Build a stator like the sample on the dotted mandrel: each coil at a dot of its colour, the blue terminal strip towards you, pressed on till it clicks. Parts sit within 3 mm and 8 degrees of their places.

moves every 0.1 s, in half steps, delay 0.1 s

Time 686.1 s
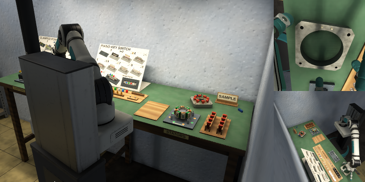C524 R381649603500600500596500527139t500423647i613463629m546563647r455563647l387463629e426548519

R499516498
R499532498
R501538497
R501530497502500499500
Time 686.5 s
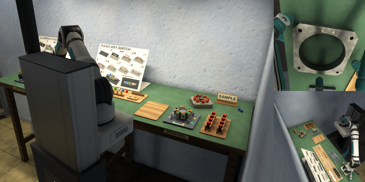C524 R381653604500600499596500527139t500423647i613463629m546563647r455563647l387463629e425550520

R501516497
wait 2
Rt500502500m499499500r500499500
Rt500506500m497496500r502496500
Rt500509500m495494500r505494500
Rt500510500m494492500r506492500
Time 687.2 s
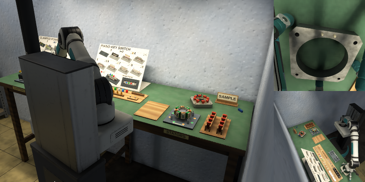C524 R381657604500600500596500527133t500426647i613463629m544561647r455561647l387463629e425552521

Rt500500501m499499500r501499500
Rt500507501i496501503m496494501r504494501l502501502
Rt500517500i494502505m491487501r509488501l505502505
Rt500523499i494502505m488483500r512483500l507502506
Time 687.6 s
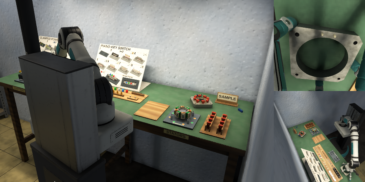C524 R381657604500600500596500527126t500429647i612464630m542557647r458558647l387463629e425552521

Ri494502505m488484500r512484500l507502506
Rt500524498i494502505m486481499r514481499l506502505
Ri494502505r514482499l506502505
Ri494502504l506502504
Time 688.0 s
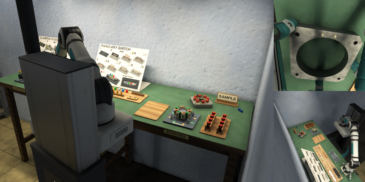C524 R381657604500600500596500527122t500432647i605466636m541556647r459556647l395466636e425552521

Ri494502504
R501494497i494502504
R501472497i493502504m485482499l504501502
R501446497l505502503
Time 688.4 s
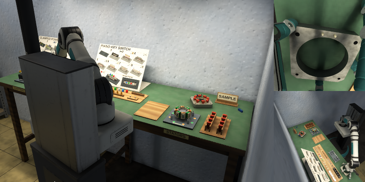C524 R381657603500600500596500527121t500432647i598468641m541556647r459556647l401468640e425551521

R505418496500498500500l506502503
R516404490500496500500i496501502l505502503
R541424479500490500500
R567456466500484500500i497501501l504501502
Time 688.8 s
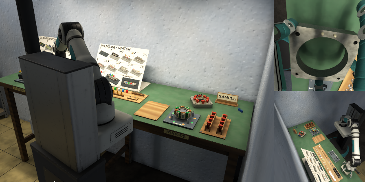C524 R382643603500600500596500528121t500432647i592470644m541556647r459556647l406470643e427544518

R587482457499480498500
R594488454499476498500
R599492450499476498500
R599492450500476500500
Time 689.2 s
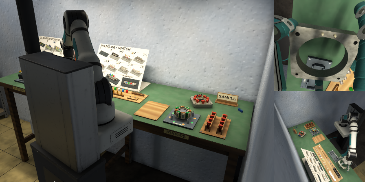C524 R402638594500600500590500544121t500432647i589471645m541556647r459556647l410471645e439528508

R599492450500476500500
R599492450499476498500
R599492450499476498500r515483499
R599492450499474498500
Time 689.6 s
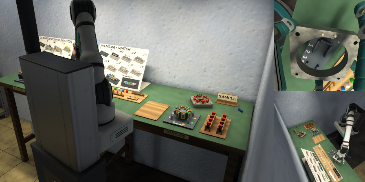C524 R423638584500600500580500560121t500432647i589471645m540556647r459556647l410471645e449519500

R599492450499474498500
R597492451499476498500
R598492453501476497500
R600492452501476497500
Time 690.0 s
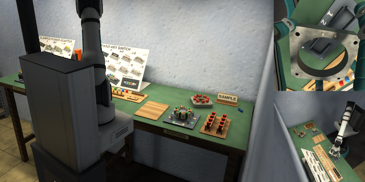C524 R442638575500600500569500572121t500432647i589471645m541556647r459556647l410471645e455514494

R599492450499476498500
R599494450500476500500
R599494450500476500500
R599492450499476498500
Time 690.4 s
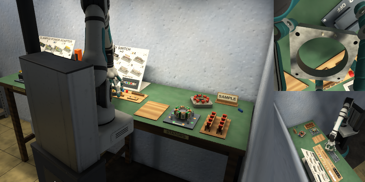C524 R466638564499600500553500585121t500432647i589471645m541556647r459556647l410471645e464509484

R597492451499476498500
R597492451499476498500
R600492452499476498500
R600492452499476498500r516484499
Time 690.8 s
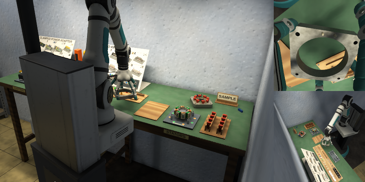C524 R485638555499600500538500592121t500432647i589471645m541556647r459556647l410471645e468508480

R600494452501476497500
R599494450501476497500
R599492450499476498500
R600492452499474498500
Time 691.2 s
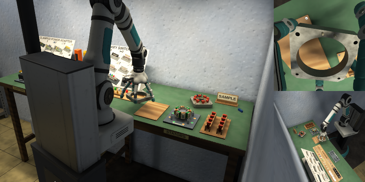C524 R509638543500600500518500598121t500432647i589471645m541556647r460556647l410471645e475507475

R600492452499474498500
R600492452499476498500
R600492452499476498500
R600494452499476498500
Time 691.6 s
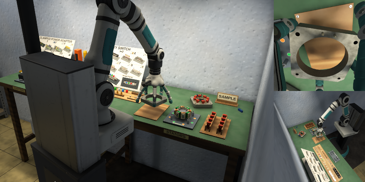C524 R528638535500600500502500600121t500432647i589471645m541556647r460556647l410471645e480508474

R600494452499476498500
R600492452501476497500
R596492454500478500500
R587494459500480500500
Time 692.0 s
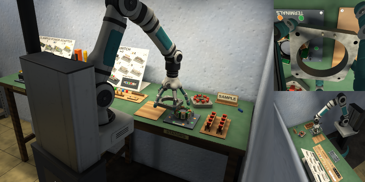C524 R549638525500600500483500599121t500432647i589471645m541556647r460556647l410471645e489510474

R562500472499484498500
R536504481499490498500
R514500493m484483499
hold
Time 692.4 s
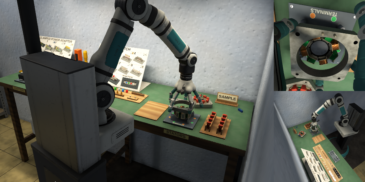C524 R563639518500600500471500596121t500432647i589471645m541556647r460556647l410471645e496513474

hold
R497494499
hold
R499494498502500499500
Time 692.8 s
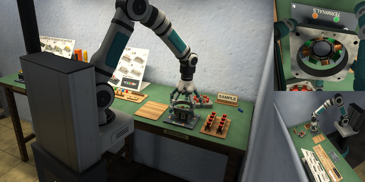C524 R564639518500600499471501596121t500432647i589471645m541556647r460556647l410471645e497513474

R499498498
R499504496503500501500
R497510497
R499510498
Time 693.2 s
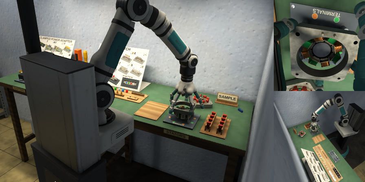C524 R564641518500600500471500596121t500432647i589471645m541556647r460556647l410471645e497513474

R499508498
R499504498
R499502498
hold
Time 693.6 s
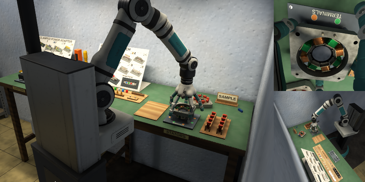C524 R564644518500600500471500596121t500432647i589471645m541556647r460556647l410471645e499514475

hold
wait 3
R497492499
hold
R497494499
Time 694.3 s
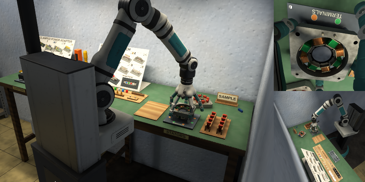C524 R564644518500600500471499596121t500432647i589471645m541556647r460556647l410471645e499515475

hold
hold
R499498498
R499504498
R499508498
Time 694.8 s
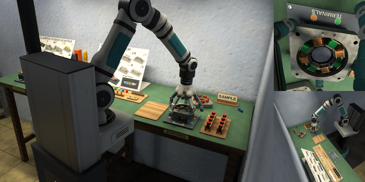C524 R563645518500600500471499596121t500432647i589471645m541556647r460556647l410471645e499515475

R499508498
R499508498
R499506498
hold
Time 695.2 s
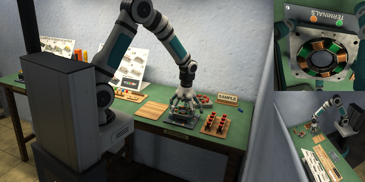C524 R564648518500600500471500596121t500432647i589471645m541556647r460556647l410471645e501516476

hold
R497502499t500518499m487487500r511488500
Rt500506500m496496500r504496500
Rt500499500m500501500r500501500
Rr500501500
R499500498m500501500r500501500
Rt500500501m501501500r500501500
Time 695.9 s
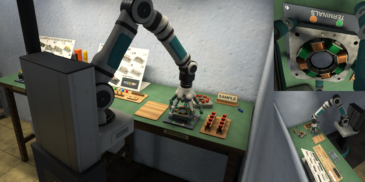C524 R564648518500600501471499596126t500430647i589471645m542558647r458558647l410471645e501516477

Rt500498500m502502500r499502500
Rr498502500
R499496498t500498500r499502500
R499478498t500498500i509497495m501502500r498502500l491497495
R499460498t500496500i524493484m499499500r500499500l477493484
R499458498t500500499m497496500r503496500
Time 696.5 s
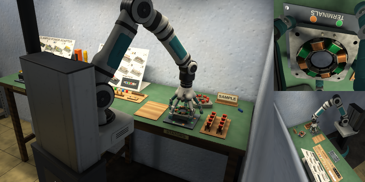C524 R563647518500600501471499596131t500427647i590470644m544559647r457560647l409470644e500516476

R502468495500502500500t500504500m495493500r505493500
R518480485500510500500t500507500m493491500r507491500
R536488468500520500500t500506500m493491500r507491500
R557494452500532500500t500506500m493491500r507491500
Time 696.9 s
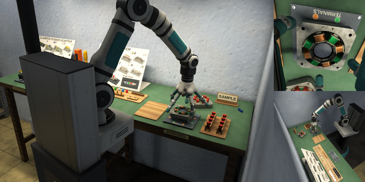C524 R566640516500600501476499597117t500430647i613464629m538552647r462553647l388464629e499514473

R571496441500542500500t500507500m493491500r506491500
R577500435500546500500t500508500m493491500r507490500
R579500434500546500500t500509500m493490500r507490500
R579498436500544500500t500509500m493490500r507490500
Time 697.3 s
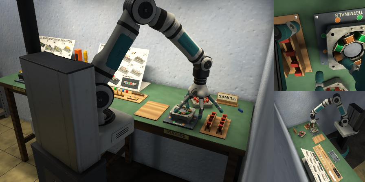C524 R581640503500600501507499600094t500439647i613464629m530542647r470542647l387464629e507518470

R577498437500544500500t500509500m493490500r507490500
R572498441499542498500t500510500m493490500r507490500
R562500448497536499500t500510500m493490500r507490500
R541508465497526499500t500511500m493490500r507490500
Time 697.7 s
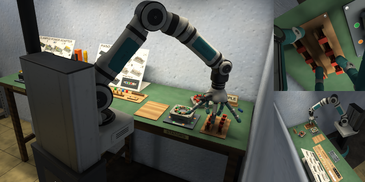C524 R596640492500600501535499594071t500448647i613464629m523532647r477532647l387464629e514522467

R522514479499514498500t500511500m493490500r507490500
R508510493t500512500m493490500r507490500
Rt500512500m496495500r504495500
R496498499500500500500t500512499m496495499r504495499
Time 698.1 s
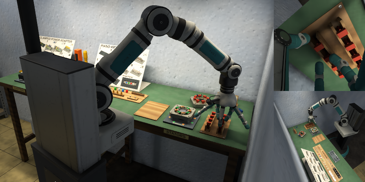C524 R603642487500600500546500589041t500464647i613464629m515520647r485520647l387464629e519525465

R497498499t500511499m497496499r503496499
Rt500511500
Rt500503499i499500501m497496498r503496498l501500501
Rt500499500i500499500m500499500r500499500l500499500
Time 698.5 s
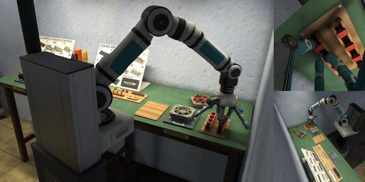C524 R603642487500600500546500589025t500477647i613464629m511516646r489516646l387464629e519525465

Rt500501500
Rt500501500m500500501r500499500l499500500
Rt500510496i498501502m495494496r505494496l503501503
Rt500501500i500501500m500501500r500501500l500501500
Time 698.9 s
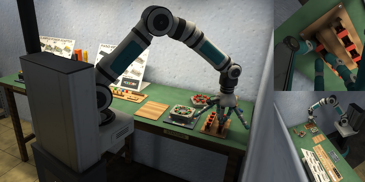C524 R603642487500600500546500589023t500478646i613463629m511515646r489515646l387463629e519525465

Rt500500501m500501500r499501501
R497500499t500502499i499500501m499498499r501498499l500500499
R500512500500502500500t500510495i494502505m495493496r505493496l503501502
R500524500t500501501i500499500m501502501r499502501l497499497
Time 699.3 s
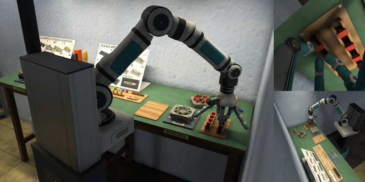C524 R603643487500600500547500589017t500482645i612464630m509513645r490513645l391465633e519526466

R500526500t500499501i499500500m501501501r500501501l496499496
R498520501t500494504i504499497m504506503r496506503l496499497
R498510501
R497502499l497499497
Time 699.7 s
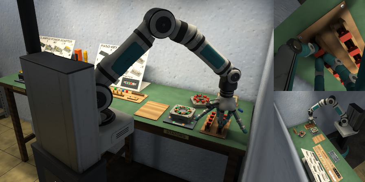C524 R603647487500600500547500588016t500483645i611464631m509513645r491513645l392465634e521527466

Rl496498496
Rt500503500m499498501r501498501
Rt500505500m498497501r502497501
Rt500505500l499500499
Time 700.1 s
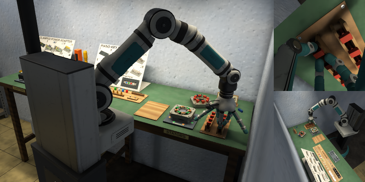C524 R603648487500600500547500588020t500481647i613464629m510515646r490515646l388464630e521528466

Rt500505500m497496500r503496500
Rt500505500m497495500r503495500
Rt500504498i499500501m497496498r503496498l501500501
Rt500512492i496501504m493491493r507491493l505502504
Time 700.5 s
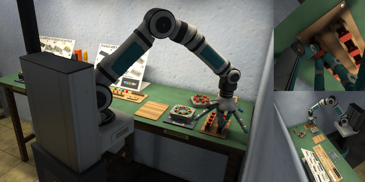C524 R603647487500600501547499588012t500486647i613464629m509512647r492512647l387463629e521527466

Rt500518487i494502505m490487489r510487489l506502505
Rt500516489i493502506m492489491r508489491l506502505
Rt500517488i494502505m492487490r508487490l506502505
Rt500518488i494502505r509486490l506502505
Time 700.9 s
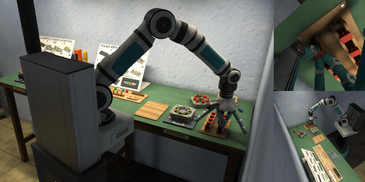C524 R603648487500600500547500588008t500488646i607465634m507510646r493510646l393465634e521528466

Ri494502505m492486490l506502504
Ri494502504r508486490l506502504
R499486498i497501502l506502504
R499464498l507502504
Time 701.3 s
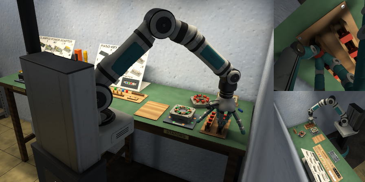C524 R603648487500600500547500588008t500488645i600468640m507510645r493510645l400468639e521527466

R493444505499510498500i497501502l507502504
R482434515500524500500
R466444529500546500500t500519487i496501502l505502503
R449466543500572500500
